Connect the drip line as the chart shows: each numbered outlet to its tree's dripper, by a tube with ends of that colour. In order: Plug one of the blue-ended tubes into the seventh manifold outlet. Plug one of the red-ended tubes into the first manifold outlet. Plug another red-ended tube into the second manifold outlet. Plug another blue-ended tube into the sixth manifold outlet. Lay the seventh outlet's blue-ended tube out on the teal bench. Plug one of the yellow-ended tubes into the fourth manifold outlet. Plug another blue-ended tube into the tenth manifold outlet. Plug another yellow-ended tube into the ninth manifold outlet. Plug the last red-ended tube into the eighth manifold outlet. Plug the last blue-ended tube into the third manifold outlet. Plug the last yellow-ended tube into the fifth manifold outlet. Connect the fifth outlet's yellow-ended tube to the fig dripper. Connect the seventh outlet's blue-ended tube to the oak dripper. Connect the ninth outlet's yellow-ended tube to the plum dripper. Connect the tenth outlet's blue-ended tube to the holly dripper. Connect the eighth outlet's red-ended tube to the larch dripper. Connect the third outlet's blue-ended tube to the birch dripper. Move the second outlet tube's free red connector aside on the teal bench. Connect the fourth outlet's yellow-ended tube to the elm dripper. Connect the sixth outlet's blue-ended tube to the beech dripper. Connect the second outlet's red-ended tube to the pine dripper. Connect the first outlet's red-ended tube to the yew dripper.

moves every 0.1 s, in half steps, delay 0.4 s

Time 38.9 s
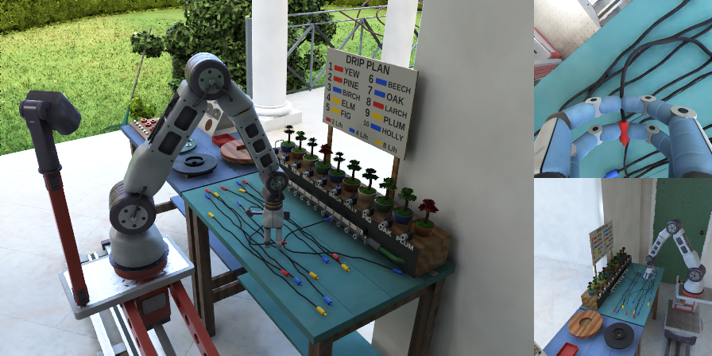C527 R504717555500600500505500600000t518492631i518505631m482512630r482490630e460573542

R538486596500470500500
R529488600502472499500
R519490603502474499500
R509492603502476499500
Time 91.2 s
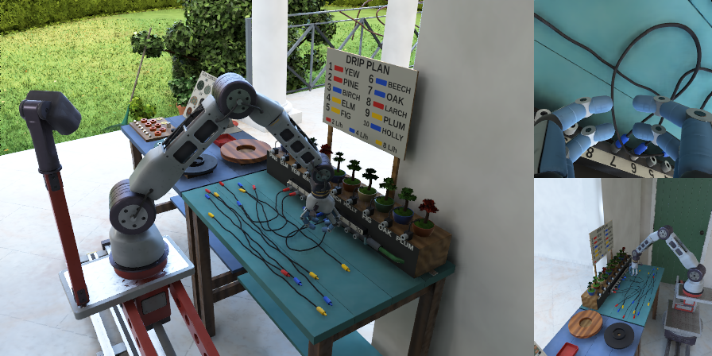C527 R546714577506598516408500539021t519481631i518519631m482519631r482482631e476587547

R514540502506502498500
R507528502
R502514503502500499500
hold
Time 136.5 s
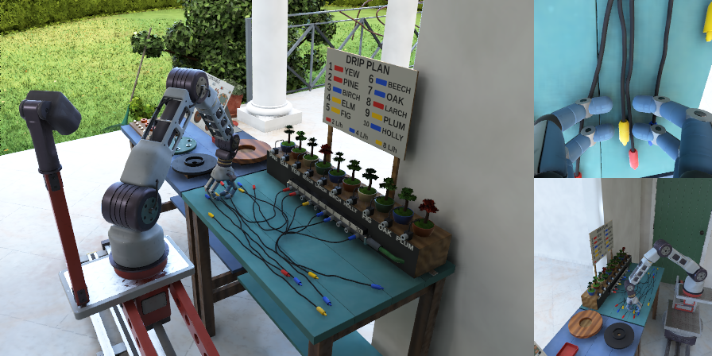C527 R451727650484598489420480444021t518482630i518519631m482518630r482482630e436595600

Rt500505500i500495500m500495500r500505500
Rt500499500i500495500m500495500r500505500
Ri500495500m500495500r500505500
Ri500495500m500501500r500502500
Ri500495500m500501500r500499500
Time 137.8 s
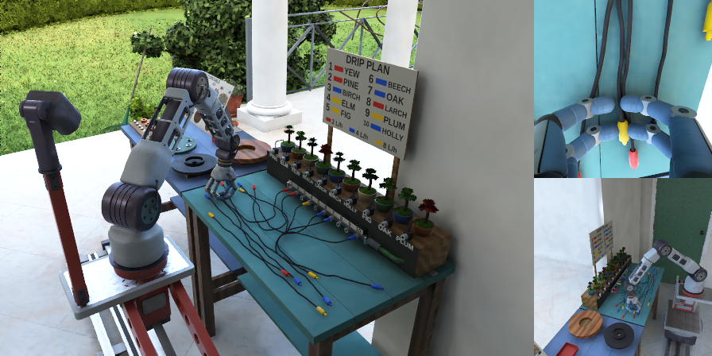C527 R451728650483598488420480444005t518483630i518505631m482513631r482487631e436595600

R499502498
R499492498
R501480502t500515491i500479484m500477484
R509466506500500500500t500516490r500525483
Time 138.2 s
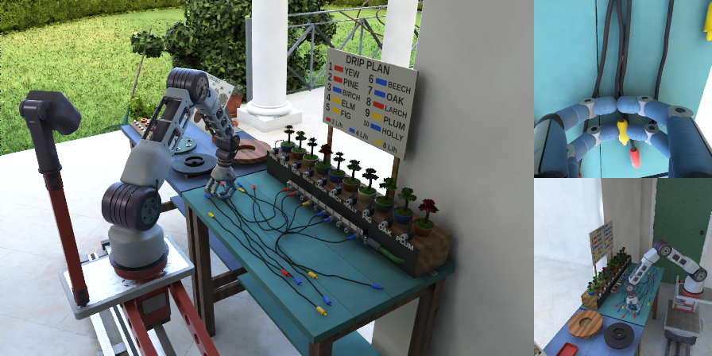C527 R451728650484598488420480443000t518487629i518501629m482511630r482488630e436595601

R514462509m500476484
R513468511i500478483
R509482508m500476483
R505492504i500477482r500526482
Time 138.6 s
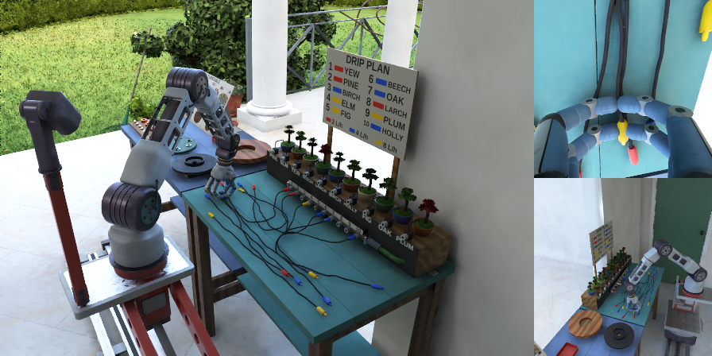C527 R451726650483598488420479443000t518488630i518502629m482510630r482488630e436594600

hold
hold
hold
R503498500500504500500t500516489m500475482
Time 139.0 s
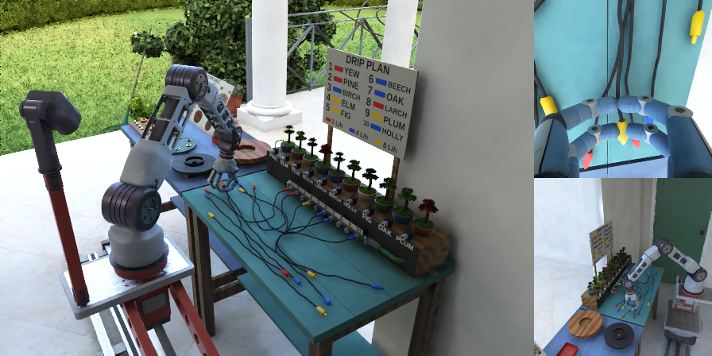C527 R454719652483598488420480443000t518488630i518502630m482510631r482488631e436592598

R507496500502510499500
R516492498504518495500
R522488499504526492500
R527484500504534489500
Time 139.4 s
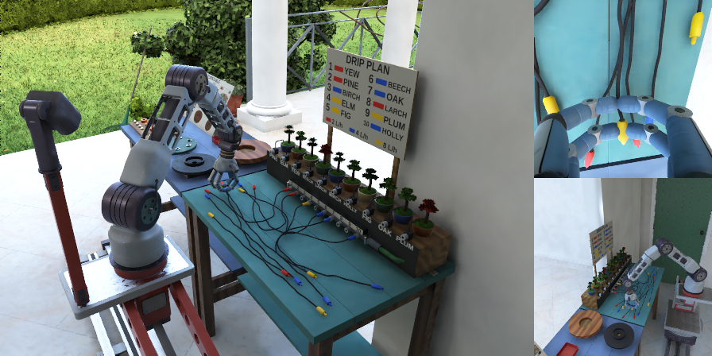C527 R454719652483598488420480443000t518488630i518502630m482510631r482489631e436592598

R530482500506536488500t501516489
R529482499506536488500
R529484499504536489500
R532482496502536489500
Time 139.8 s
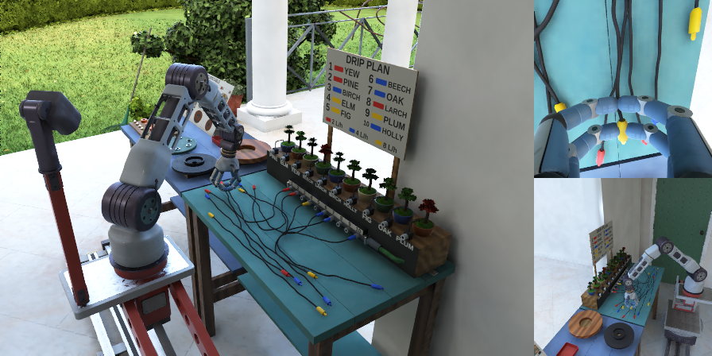C527 R457718652485599492413483453000t518488630i518502630m482510631r482488631e436590596

R538484492500538490500t500516489
R544486485501538492500
R552488479501538492500
R560490471501538494500
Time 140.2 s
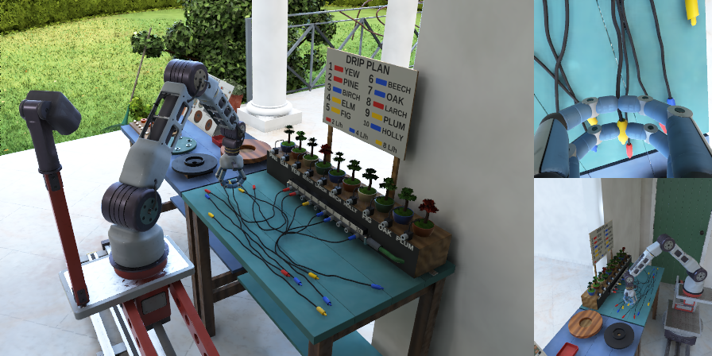C527 R463714652492600499403492478000t519488631i518502630m482510631r482488631e437587592

R569492462499538498500
R572494457499538498500
R576494454499538498500
R578494450500538500500
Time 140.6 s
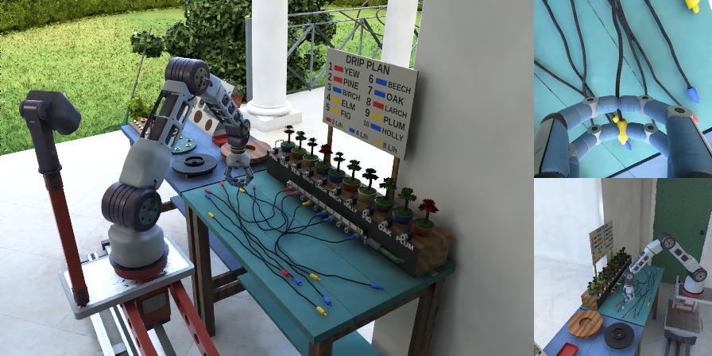C527 R473711649499600500400499506000t519489631i518502630m482510631r482488631e439584588

R578494447500538500500
R579496442500538500500
R581496435500536500500
R581498428500532500500
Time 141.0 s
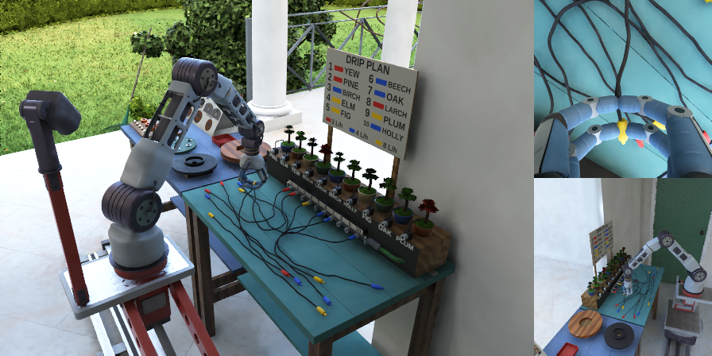C527 R488709640500600500406500534000t519489631i518502630m482510631r482488631e446584583

R576500424500528500500
R572502419499526498500t500516488
R571502418499524498500r500527481
R570504419499522498500
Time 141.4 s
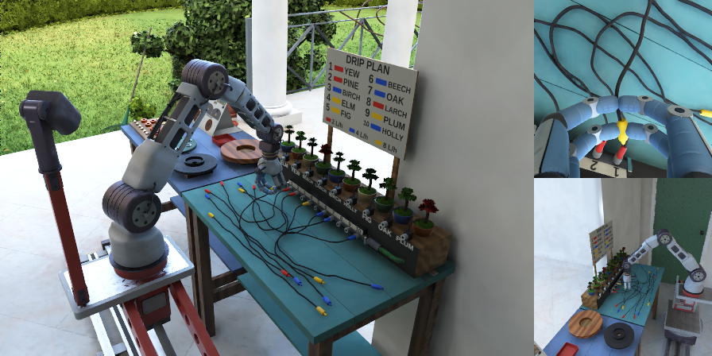C527 R505708628500600500419500558000t519489631i518502630m482510631r482488631e454584577

R570504419499522498500
R568504417498522497500i500476481
R569506415495520496500
R566510414490514493500t500517488
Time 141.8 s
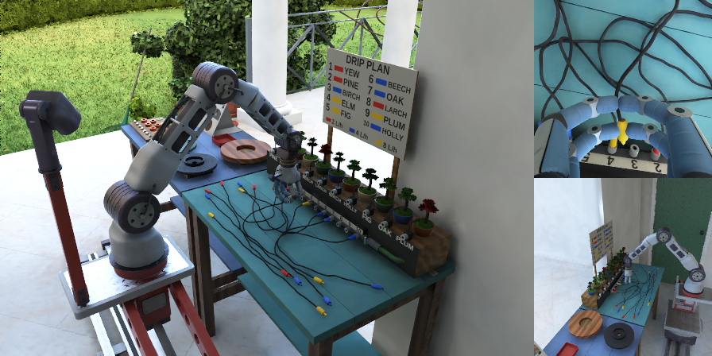C527 R520708611500600500432500573000t519489631i518502630m482510631r482489632e462585568

R563514414486512491500
R563516414481508487500
R561518418477504485500m500474481
R556526441481502487500
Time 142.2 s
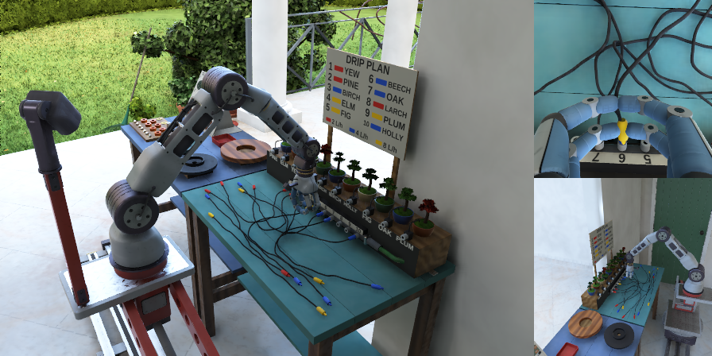C527 R535709593501600499444502583000t519488631i518502630m482510631r482489632e470586560

R551532468487502489500
R537532493494500495500
R525524507r500527480
R513514508
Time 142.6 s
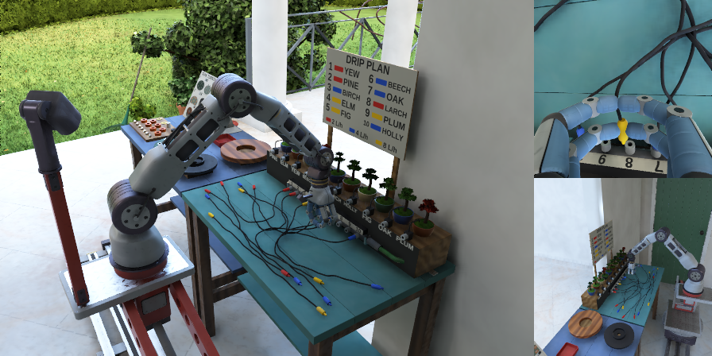C527 R548713574509599485450517585000t519488631i518502631m482510631r482489632e476590555

hold
hold
hold
hold
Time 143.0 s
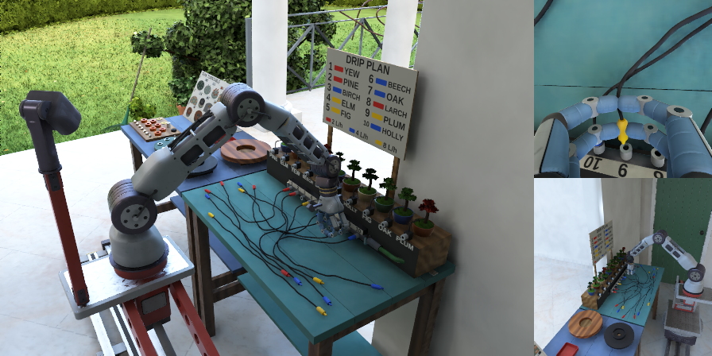C527 R557719570512597480451524584000t519488632i518502631m482510631r482489632e482597556

hold
hold
hold
hold
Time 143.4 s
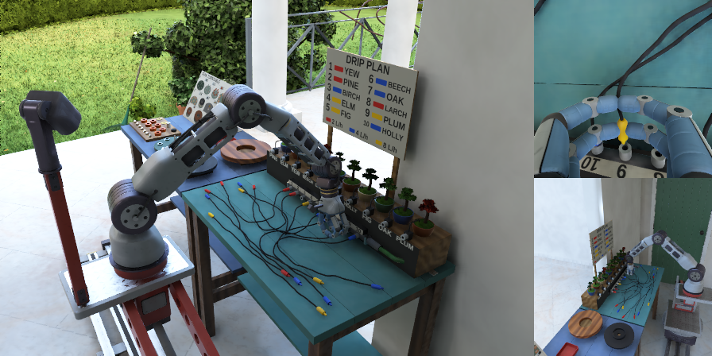C527 R557720571513597480451524584000t519488632i518502631m482510631r482489632e482598557

hold
hold
R506502505
R512506509
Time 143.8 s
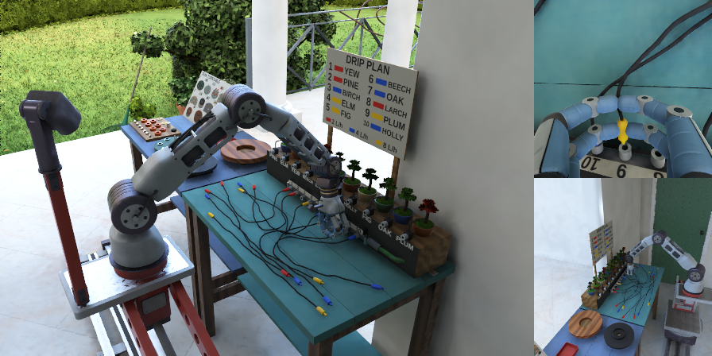C527 R557720571513597480451524584000t519488632i518502631m482510631r482489632e482598557

R514506509
R514506509
R514502509
R513500508
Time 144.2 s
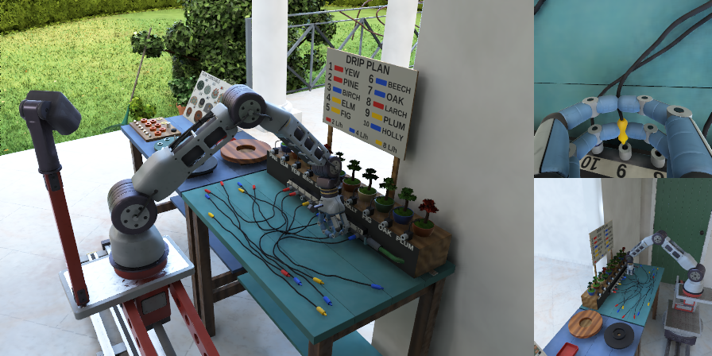C527 R558720571513597480451524584000t519488632i518502631m482510631r482489632e482598557

R514498509
R514498509
R514498509
hold
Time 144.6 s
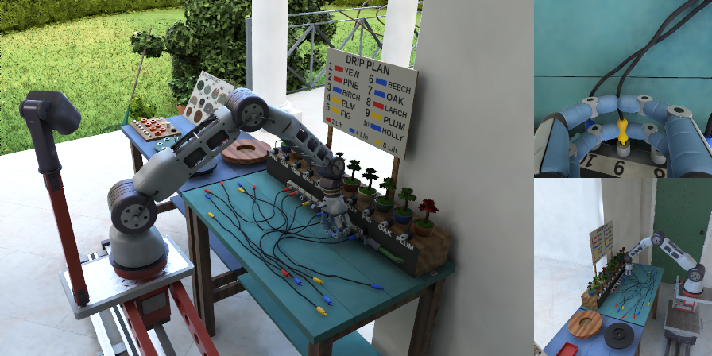C527 R560721573512597480451524584000t519488632i518502631m482510631r482489632e484601558

R508498504499500498500
hold
hold
R503498500
